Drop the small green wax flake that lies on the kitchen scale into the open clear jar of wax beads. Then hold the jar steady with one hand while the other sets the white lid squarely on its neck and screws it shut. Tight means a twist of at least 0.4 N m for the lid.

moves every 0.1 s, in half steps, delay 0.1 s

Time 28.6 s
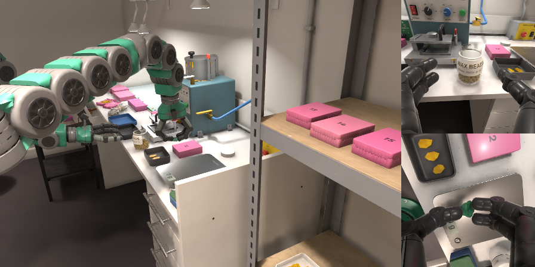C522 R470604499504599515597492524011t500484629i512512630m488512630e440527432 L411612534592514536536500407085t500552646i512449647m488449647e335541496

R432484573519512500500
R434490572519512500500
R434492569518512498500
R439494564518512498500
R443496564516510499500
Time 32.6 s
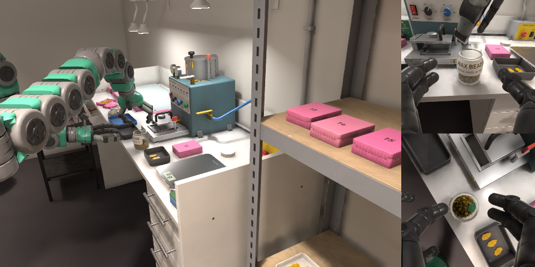C522 R433602541511589543599488499070t500456644i512543645m488543645e412543449 L411612534592514536536500407085t500552646i512449647m488449647e335541496

Rt500478499i500519500m500519500
Rt500490498i500511498m500512498
hold
Rt500498499i500504499m500504499
hold
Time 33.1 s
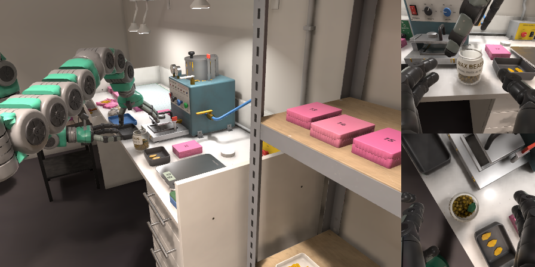C522 R433602541511589543599488499126t500425646i512573647m488574647e412543449 L411612534592514536536500407085t500552646i512449647m488449647e335541496

hold
hold
hold
hold
hold
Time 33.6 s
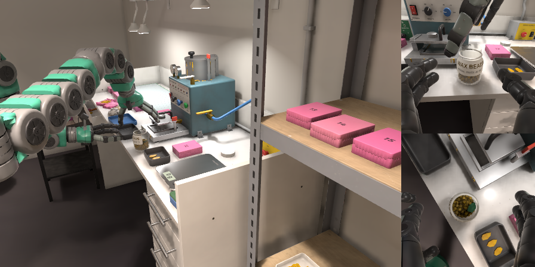C522 R433602541511589543599488499126t500425645i512574647m488574647e412543449 L411612534592514536536500407085t500552646i512449647m488449647e335541496

hold
hold
hold
hold
hold
